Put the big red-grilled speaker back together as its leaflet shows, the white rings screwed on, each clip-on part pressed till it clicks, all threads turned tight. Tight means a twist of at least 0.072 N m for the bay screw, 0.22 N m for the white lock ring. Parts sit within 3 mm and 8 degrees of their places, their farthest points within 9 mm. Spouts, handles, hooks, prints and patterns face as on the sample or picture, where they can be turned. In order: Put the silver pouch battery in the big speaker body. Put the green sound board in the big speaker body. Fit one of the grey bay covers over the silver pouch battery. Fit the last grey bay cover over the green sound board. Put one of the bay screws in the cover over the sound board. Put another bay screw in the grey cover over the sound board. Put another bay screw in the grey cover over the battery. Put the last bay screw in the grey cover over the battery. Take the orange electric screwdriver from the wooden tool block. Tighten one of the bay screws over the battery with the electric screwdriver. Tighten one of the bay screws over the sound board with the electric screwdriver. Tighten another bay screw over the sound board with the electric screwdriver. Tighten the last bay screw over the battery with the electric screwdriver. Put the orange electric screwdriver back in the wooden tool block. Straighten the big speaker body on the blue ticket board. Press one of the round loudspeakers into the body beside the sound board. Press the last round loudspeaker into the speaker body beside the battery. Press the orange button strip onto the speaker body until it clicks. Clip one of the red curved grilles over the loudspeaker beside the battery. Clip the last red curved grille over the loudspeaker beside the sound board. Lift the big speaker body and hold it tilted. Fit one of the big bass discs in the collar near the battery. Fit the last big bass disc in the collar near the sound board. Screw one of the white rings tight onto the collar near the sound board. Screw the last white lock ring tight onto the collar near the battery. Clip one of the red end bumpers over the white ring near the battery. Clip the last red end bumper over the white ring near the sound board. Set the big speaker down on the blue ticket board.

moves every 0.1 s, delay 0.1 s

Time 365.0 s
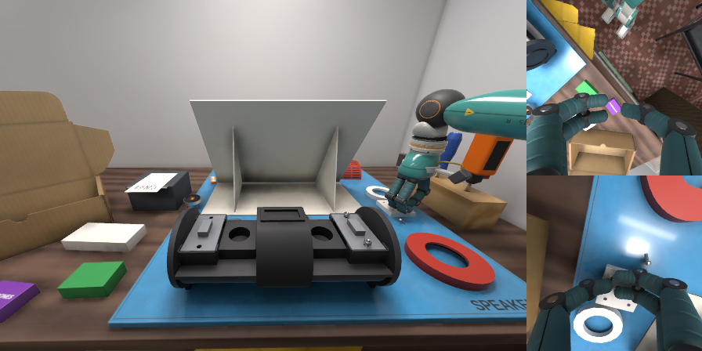C523 R590561347501600500407501464000t500490628i512508630m488507630e611502276 L429517276500600501433500426015t500517629i512485631m488485631e371460229 E491523

hold
R500499500
R500497500
R500495500
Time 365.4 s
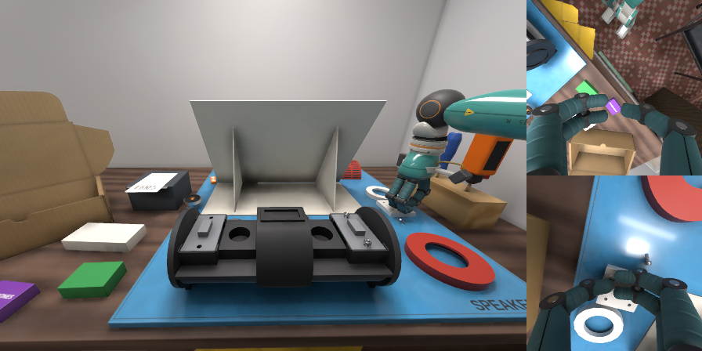C523 R590561347501600500407501464000t500490628i512508630m488506629e611502276 L429517276500600501433500426015t500517629i512485631m488485631e371460229 E491523

R500494500
hold
hold
hold
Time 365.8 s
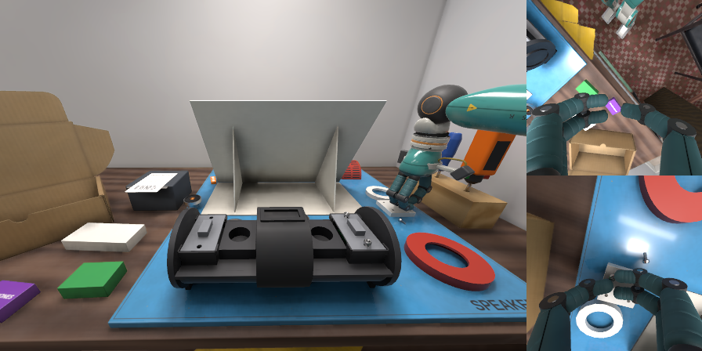C523 R590559347501600500407501464000t500490629i512508630m488506629e612501276 L429517276500600501433500426015t500517629i512485631m488485631e371460229 E491523

R500502500
R500504500
R500505500
R500504500
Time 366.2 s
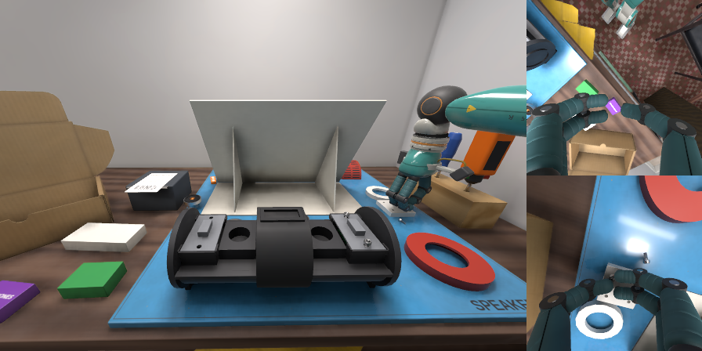C523 R590560347501600500407501464000t500490629i512508630m488506629e611502276 L429517276500600501433500426015t500517629i512485631m488485631e371460229 E491523

hold
hold
hold
Rt500501500i500498499
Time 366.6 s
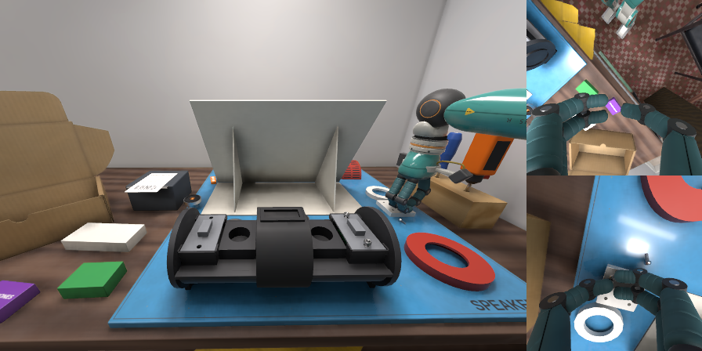C523 R590561347501600500407501464000t500490629i512508630m488506629e611502276 L429517276500600501433500426015t500517629i512485631m488485631e371460229 E491523

R500499500t500501500i500499500
R500499500500500501500t500498500i500502500m500502500
Rt500497500i500503500m500503500
Rt500495500i500504500m500505500
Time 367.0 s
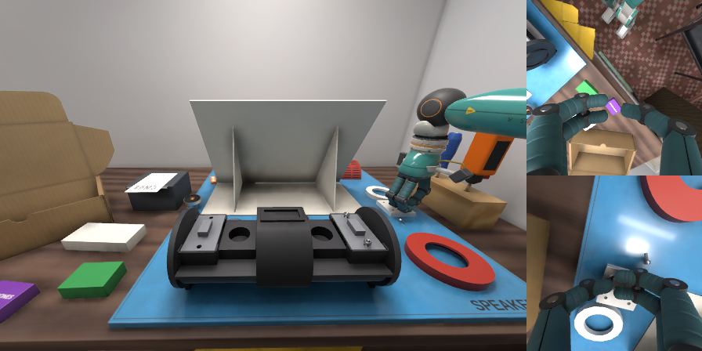C523 R590561347500600500407500464003t500488629i512510631m488507629e612502275 L429517276500600501433500426015t500517629i512485631m488485631e371460229 E491523

Rt500495500i500505500m500507501
Rt500497500i500504500
Ri500503500m500504501
hold
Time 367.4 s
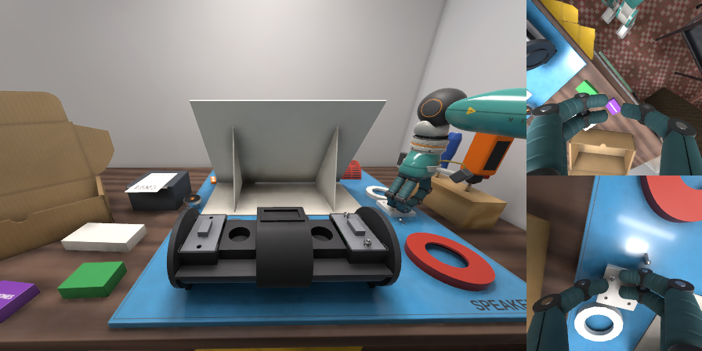C523 R590561347500600500407500464013t500484629i512515631m488514630e612502275 L429517276500600501433500426015t500517629i512485631m488485631e371460229 E491523

hold
Rt500500501m500501501
R500501500
R500502500
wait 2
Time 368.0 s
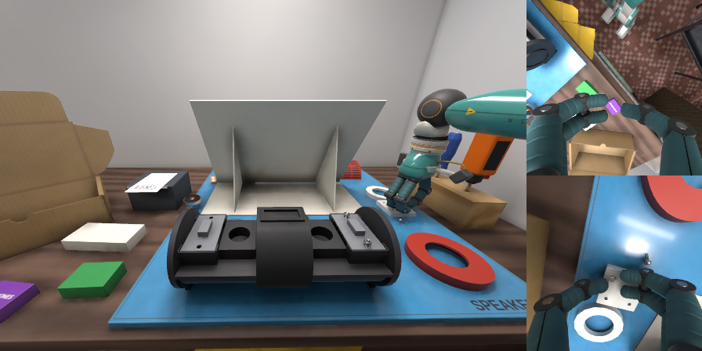C523 R590561347500600500407500464014t500484630i512515631m488515631e611502275 L429518276500600501433500426015t500517629i512485631m488485631e371460229 E491523

hold
R500500501t500499500
R501500501499500499500
hold
R500500500500500500500
hold
Rm500501500
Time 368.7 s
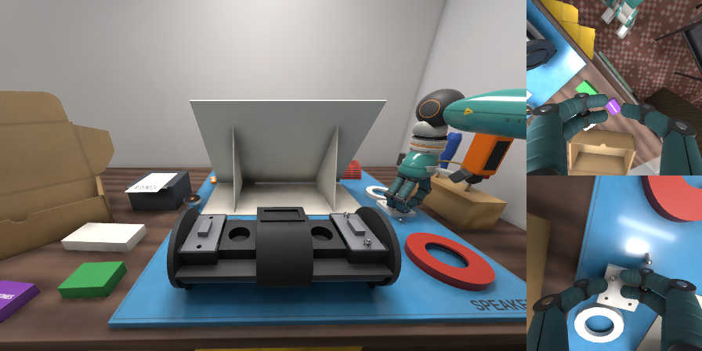C523 R590561347500600500407500464015t500483629i512515631m488515630e611502276 L429517276500600501433500426015t500517629i512485631m488485631e371460229 E491523

hold
R500501500
hold
R500502500
hold
Rt500501500
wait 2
Rt500505500i500495500m500495500
R500501500
Ri500495500
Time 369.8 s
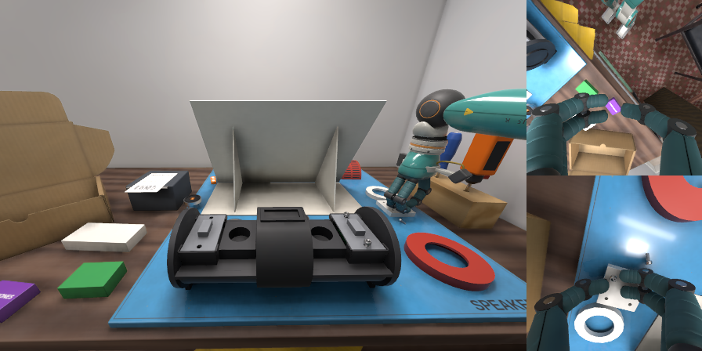C523 R590561348500600500407500464008t500487629i512512630m488512630e611502276 L429518276500600501433500426015t500517629i512485631m488485631e371460229 E491523

Rt500503500i500495500m500495500
Rt500503500i500495500
Ri500495500m500496500
Rt500498500i500501500m500496500
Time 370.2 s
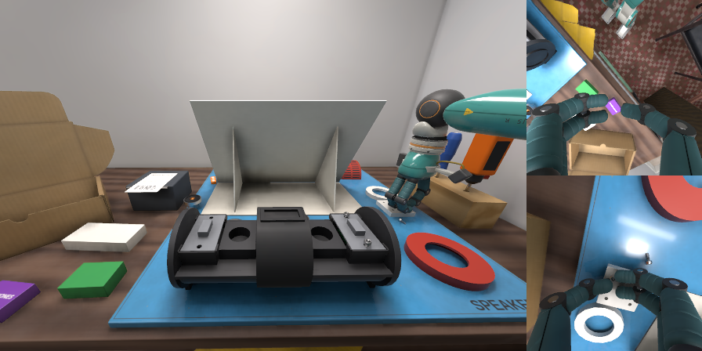C523 R590561348500600500407500464001t500490629i512508631m488508630e611502276 L429518276500600501433500426015t500517629i512485631m488485631e371460229 E491523

Rt500500499i500499499m500500499
Rt500502498i500498498m500500499
hold
Rt500503499m500499500
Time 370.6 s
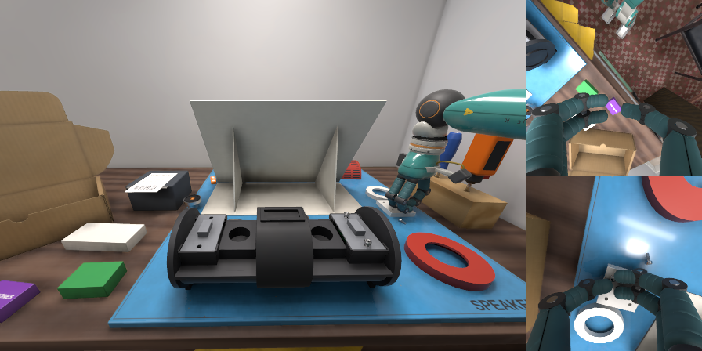C523 R590561347500600499407500464001t500490628i512508630m488507629e611502276 L429517276500600501433500426015t500517629i512485631m488485631e371460229 E491523

Ri500498500
hold
Ri500497500
hold
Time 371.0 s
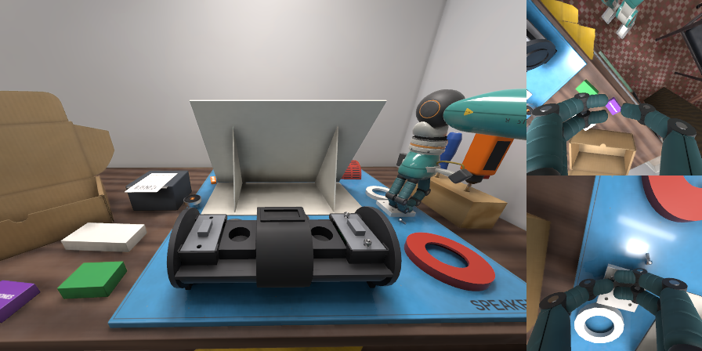C523 R590561347500600499407500464000t500490629i512508630m488506629e611502276 L429517276500600501433500426015t500517629i512485631m488485631e371460229 E491523

R500499500
R500498500
R500496500
R500494500
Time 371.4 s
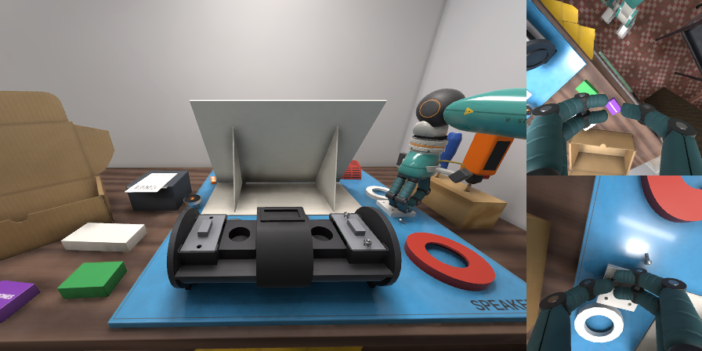C523 R590561347500600499407500464000t500490629i512508631m488506629e611502276 L429517276500600501433500426015t500517629i512485631m488485631e371460229 E491523

hold
R500498500
Rt500503499i500496498m500499500
hold
